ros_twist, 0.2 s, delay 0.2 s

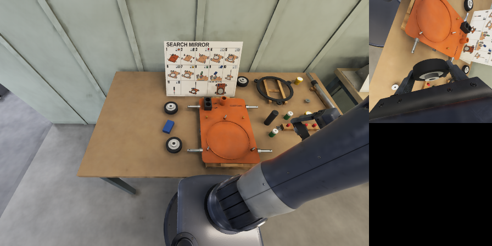R 305 -287 212, 37 38 -85, 64 56 53, 79. Base. Head 0 57. Camera 10 153 716, 54 0 -84, 0 -100 0

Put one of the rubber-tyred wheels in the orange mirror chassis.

twist: {linear: {x: -0.027, y: 0.001, z: -0.197}, angular: {x: 1.07, y: 0.44, z: -0.45}}
gripper: {position: 0.062}
cmd_vel: {linear: {x: 0.000, y: 0.000}, angular: {z: 0.00}}
head: {pan: 0.00, tilt: 0.00}
